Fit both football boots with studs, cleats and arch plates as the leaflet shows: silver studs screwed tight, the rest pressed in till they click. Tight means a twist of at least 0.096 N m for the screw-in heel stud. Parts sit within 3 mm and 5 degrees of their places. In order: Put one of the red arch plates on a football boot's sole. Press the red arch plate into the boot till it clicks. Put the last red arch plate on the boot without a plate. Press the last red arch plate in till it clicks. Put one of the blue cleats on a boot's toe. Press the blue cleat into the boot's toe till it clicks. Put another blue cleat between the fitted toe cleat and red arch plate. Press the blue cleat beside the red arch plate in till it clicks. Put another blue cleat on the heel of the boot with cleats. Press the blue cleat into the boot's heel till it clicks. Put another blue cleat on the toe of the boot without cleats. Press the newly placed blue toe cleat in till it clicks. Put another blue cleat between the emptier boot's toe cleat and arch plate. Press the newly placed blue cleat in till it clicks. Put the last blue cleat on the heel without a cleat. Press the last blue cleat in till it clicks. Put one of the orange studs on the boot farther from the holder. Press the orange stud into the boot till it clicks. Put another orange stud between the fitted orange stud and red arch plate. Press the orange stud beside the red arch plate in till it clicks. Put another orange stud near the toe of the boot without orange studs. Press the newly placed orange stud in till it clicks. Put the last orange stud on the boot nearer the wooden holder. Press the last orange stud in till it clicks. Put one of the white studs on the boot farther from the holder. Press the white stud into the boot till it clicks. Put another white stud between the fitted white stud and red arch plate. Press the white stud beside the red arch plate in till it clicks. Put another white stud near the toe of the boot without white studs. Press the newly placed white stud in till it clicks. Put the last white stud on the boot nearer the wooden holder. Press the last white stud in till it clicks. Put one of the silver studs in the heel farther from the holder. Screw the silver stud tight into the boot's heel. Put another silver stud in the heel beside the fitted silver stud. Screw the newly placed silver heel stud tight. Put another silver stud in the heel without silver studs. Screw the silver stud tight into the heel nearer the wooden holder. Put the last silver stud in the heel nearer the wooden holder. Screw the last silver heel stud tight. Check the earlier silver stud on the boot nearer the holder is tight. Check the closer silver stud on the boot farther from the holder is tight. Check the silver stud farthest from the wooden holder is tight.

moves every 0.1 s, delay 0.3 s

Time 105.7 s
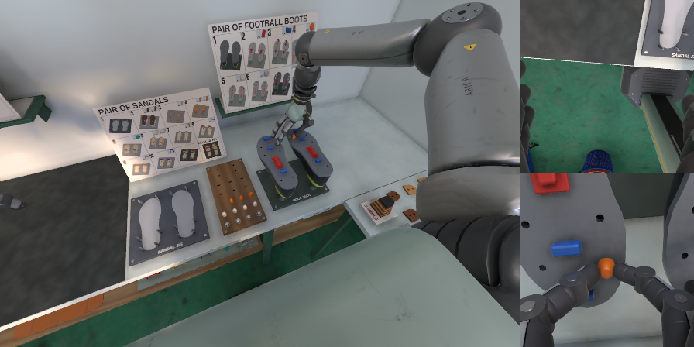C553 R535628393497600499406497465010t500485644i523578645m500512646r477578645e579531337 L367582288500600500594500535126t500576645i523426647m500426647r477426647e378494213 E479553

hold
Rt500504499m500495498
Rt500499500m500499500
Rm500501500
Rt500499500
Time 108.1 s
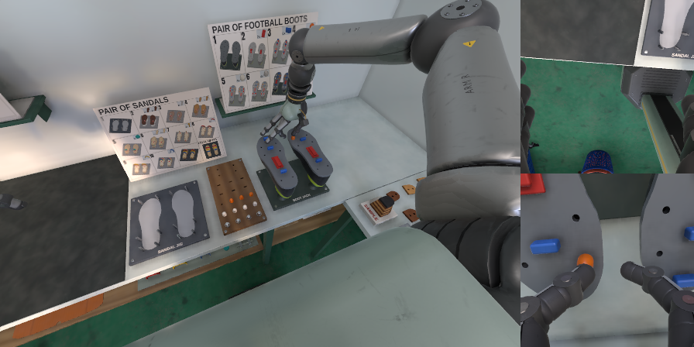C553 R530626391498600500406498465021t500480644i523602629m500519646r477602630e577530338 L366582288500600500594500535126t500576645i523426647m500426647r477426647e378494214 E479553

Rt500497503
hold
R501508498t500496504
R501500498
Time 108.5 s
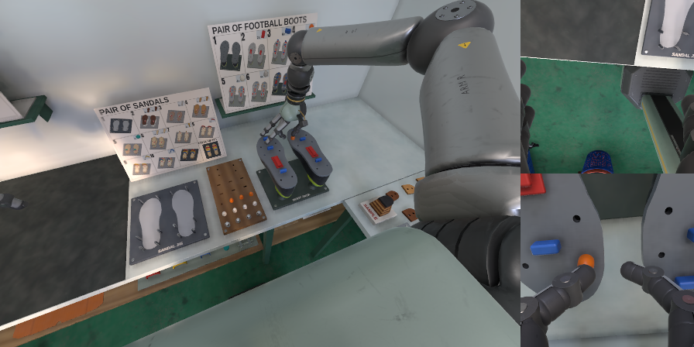C553 R530627392499600500406499466021t500481643i523602629m500519646r477602630e576530339 L366582288500600500593500535126t500576645i523426647m500426647r477426647e378495215 E479553

R496491494
R487483485
R476481475t500501499
R467488466e492491500
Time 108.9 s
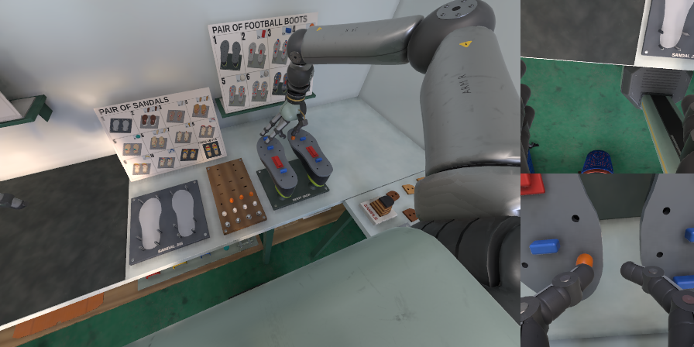C553 R530626391499600500406499465023t500479645i523602629m500519646r477602630e577530338 L366582288500600500594500535126t500576645i523426647m500426647r477426647e378494215 E479553

R462495463t500502498e486493502
R461499463
R461500464
R461500463
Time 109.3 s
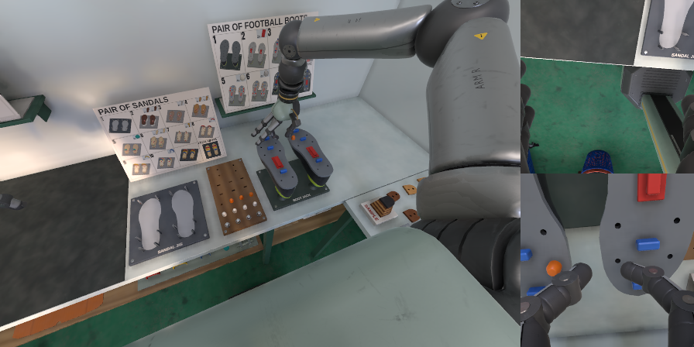C553 R520620381498600499406498465024t500478646i523602629m500519646r477602630e576526336 L367582287500600500594500535126t500576645i523426647m500426647r477426647e378494213 E479553

R462500463
R462500462e472498503
R462503461e469498502
R463509464
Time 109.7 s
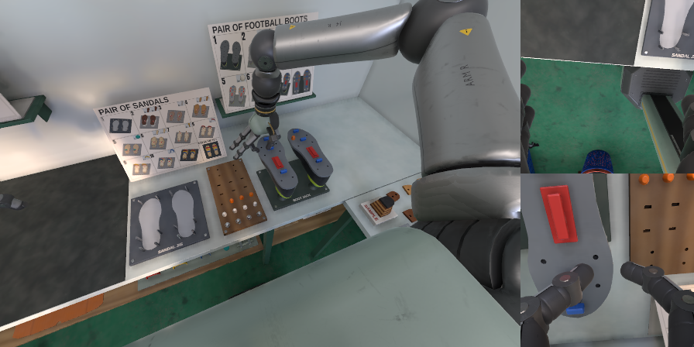C553 R505620367498600499406498465023t500479645i523602629m500519646r477602630e569526338 L367582288500600500594500535126t500576645i523426647m500426647r477426647e378494214 E479553

R466520467
R472531473
R480540480
R489547487
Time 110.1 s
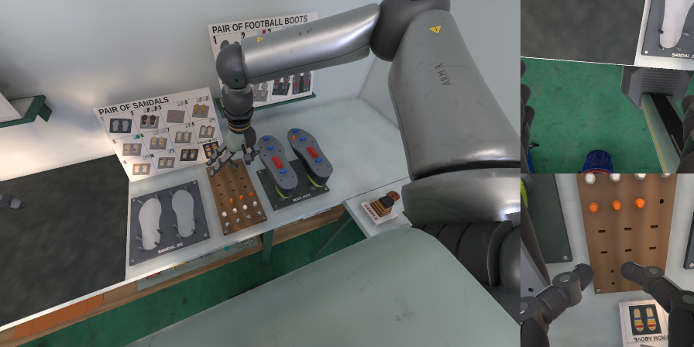C553 R485622349498600500406498465023t500479645i523602629m500519646r477602630e556526340 L367582288500600500594500535126t500576645i523426647m500426647r477426647e378494214 E479553

R495547493e485528503
R499542497e490524502
R501533499e493520501
R502524500
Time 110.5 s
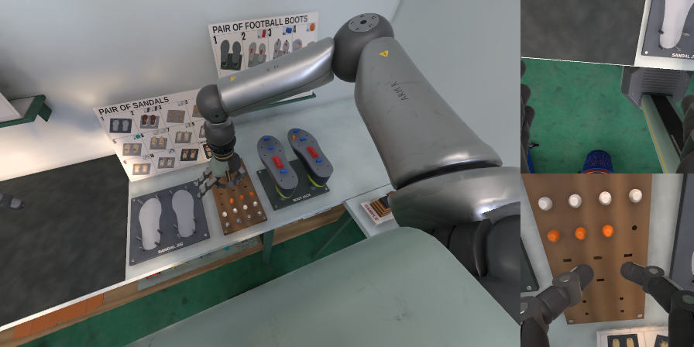C553 R476637341498600499406498465023t500479645i523602629m500519646r477602630e544537341 L367582288500600500594500535126t500576645i523426647m500426647r477426647e379494214 E479553

R501513500
hold
hold
hold
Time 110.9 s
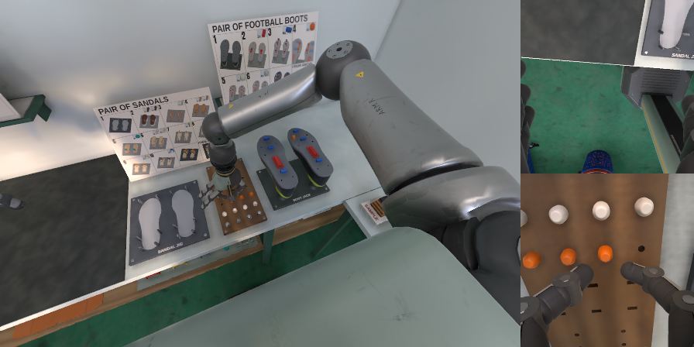C553 R475653340498600499406498465023t500479645i523602629m500519646r477602630e540545342 L367582288500600500594500535126t500576645i523426647m500426647r477426647e379494214 E479553

R502506500
R502512500
R501513499
R501510499
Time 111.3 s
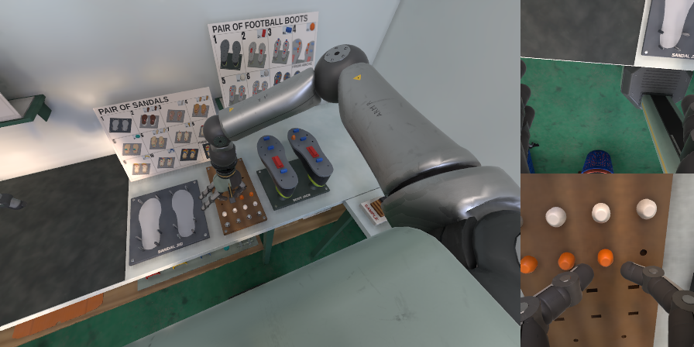C553 R475656340498600500406498465023t500479645i523602629m500519646r477602630e540546342 L367582288500600500594500535126t500576645i523426647m500426647r477426647e379494214 E479553

hold
hold
hold
hold
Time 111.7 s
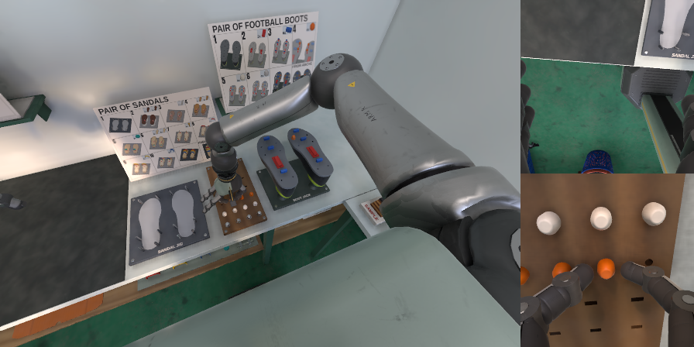C553 R475661340498600499406498465022t500479644i523602629m500519646r477602630e539549342 L367582288500600500594500535126t500576645i523426647m500426647r477426647e379494214 E479553

Rt500502500m500497500
Rt500504500m500496500
Rm500496500
Rt500504500m500496500
Rt500504500m500496500
R501500500t500504500m500496500
Rt500501500m500499500
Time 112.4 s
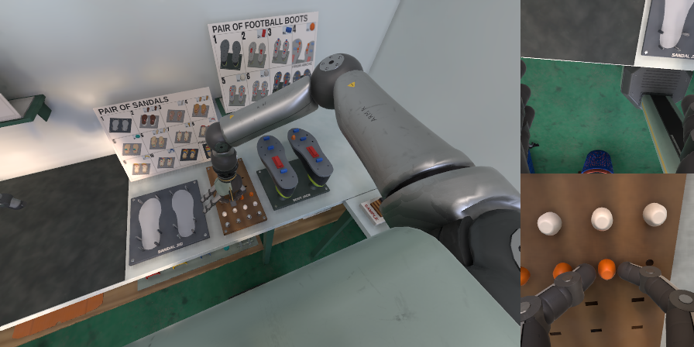C553 R475661340498600500406498465018t500481645i523602629m500517646r477602630e539549342 L367582288500600500594500535126t500576645i523426647m500426647r477426647e379494214 E479553

Rt500508497i500498502m500486494r500499501
Rt500516492i500495504m500474486r500496503
Rt500520490i500494505m500470483r500492506
R501495499t500516493i500494505m500477488
R501486499i500494505r500494505
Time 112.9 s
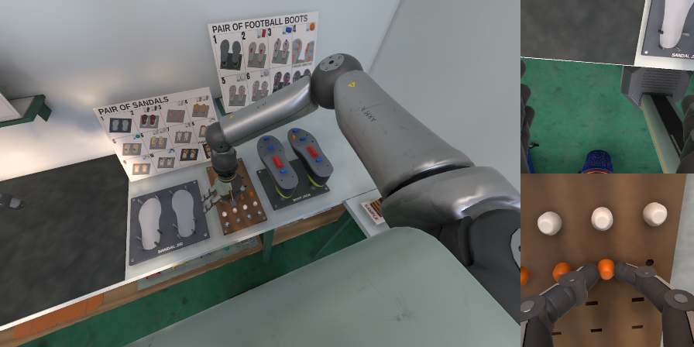C553 R475661340498600500406498465012t500484645i523602629m500513646r477602630e539549342 L367582288500600500594500535126t500576645i523426647m500426647r477426647e379494214 E479553

R501473500t500510496i500493505m500485494r500493504
R501459499499500500500t500508498i500493504m500489496r500493504
R503451500i500493504r500493504e508468498
R505447502t500509497i500493504m500487495r500493504
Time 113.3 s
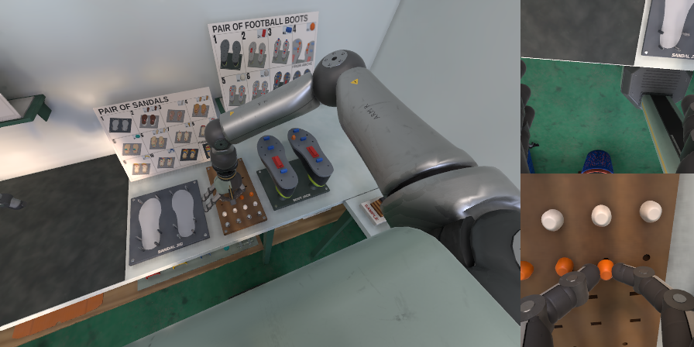C553 R475657340498600500406498465008t500485644i523594636m500511645r477594636e540548342 L367582288500600500594500535126t500576645i523426647m500426647r477426647e379494214 E479553

R511449506500500500500t500510496i500493504m500484493r500493504
R520452512t500511495i500493504m500483492r500493504
R530462519t500512494i500493503m500482491r500494503
R538473524t500514494m500480490
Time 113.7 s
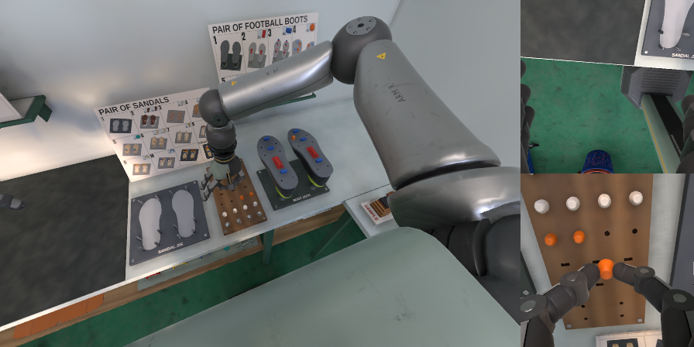C553 R476636341497600499406497465009t500485645i523586641m500512646r477585641e545536341 L367582288500600500594500535126t500576645i523426647m500426647r477426647e378494214 E479553

R543484527t500512495i500496502m500483492r500497501e535490495
R545492529t500507498m500490496r500498501e534494495
R545497530t500506498m500491497e533499495
R545499530e530503495
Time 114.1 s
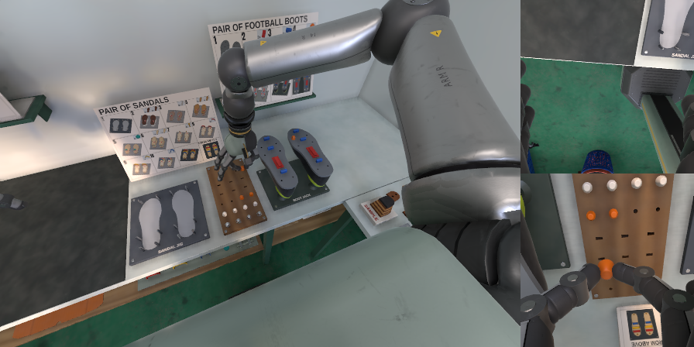C553 R490621350497600499406497465008t500486644i523578644m500511646r477579645e559527340 L367582288500600500594500535126t500576645i523426647m500426647r477426647e378494214 E479553

R546500529e528503494
R546500529e525501493
R545500529
R545499529t500506498i500501500m500491497
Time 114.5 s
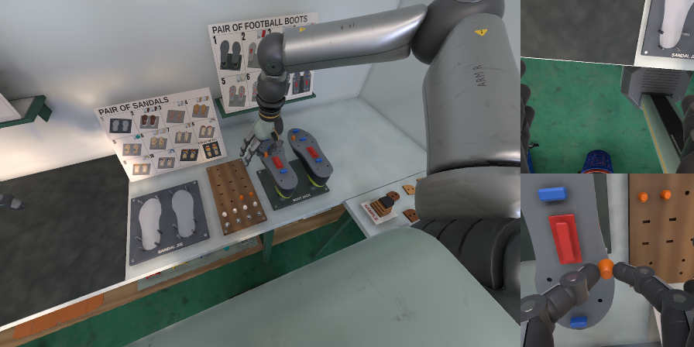C553 R510620363497600498406497465010t500485645i523577645m500512646r477577645e575526337 L367582288500600500594500535126t500576645i523426647m500426647r477426647e378494214 E479553

R542502527r500501500
R536506523i500501499m500492497r500501499
R527510517501500499500
R515512509i500501499r500501499
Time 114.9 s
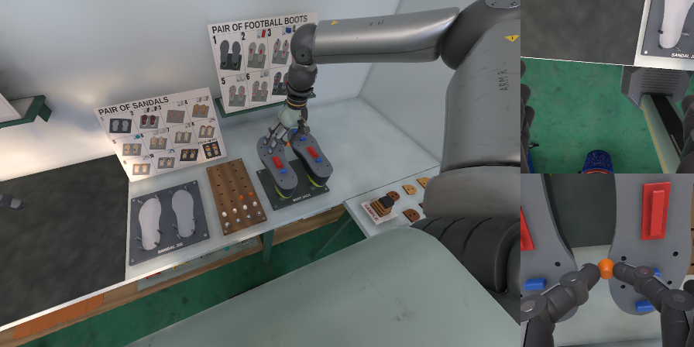C553 R529620376497600498406496465010t500485645i523578645m500512646r477577645e586527333 L366582288500600500594500535126t500576645i523426647m500426647r477426647e378494214 E479553

R507510503t500505498i500502499r500502499
Ri500503499r500503499
hold
Ri500502499m500493497r500502499
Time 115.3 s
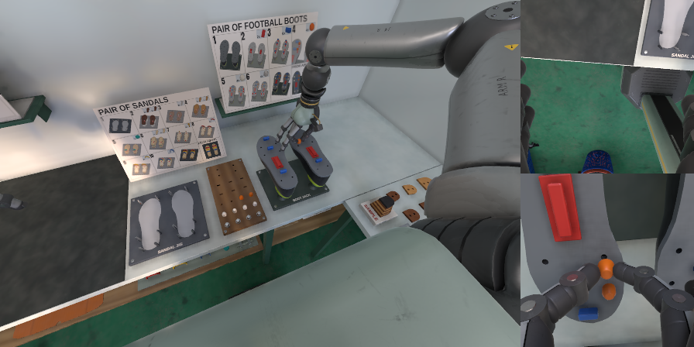C553 R539625382497600498406497465010t500485645i523578645m500512647r477578645e590530333 L366582288500600500594500535126t500576645i523426647m500426647r477426647e378494213 E479553

Ri500501499r500502499
Ri500501499
hold
R499499499
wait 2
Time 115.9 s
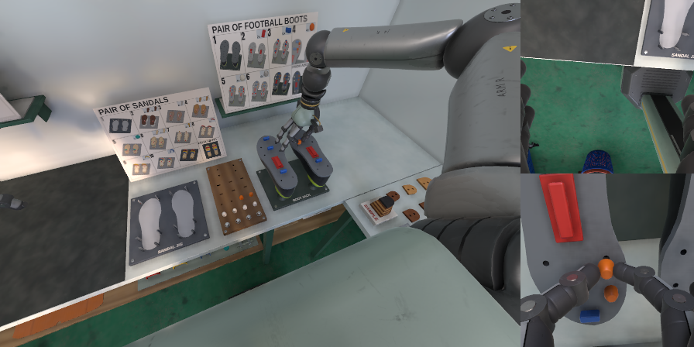C553 R539626383498600499406497465010t500485645i523581643m500512646r477582643e590530333 L366582288500600500594500535126t500576645i523426647m500426647r477426647e378494214 E479553

Ri500499501m500492497r500499501
hold
R501500499
R501502499
R502505499
R502506499
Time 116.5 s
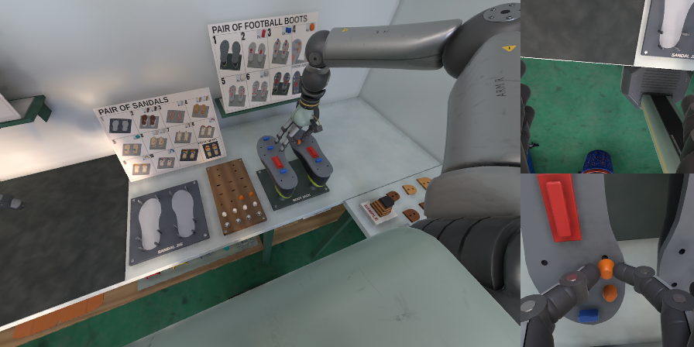C553 R539626383498600499406497465010t500485645i523581643m500512646r477582643e590530333 L366582288500600500594500535126t500576645i523426647m500426647r477426647e378494214 E479553

R501505499
R500504499
R500503499
Rt500504499i500501499r500501499
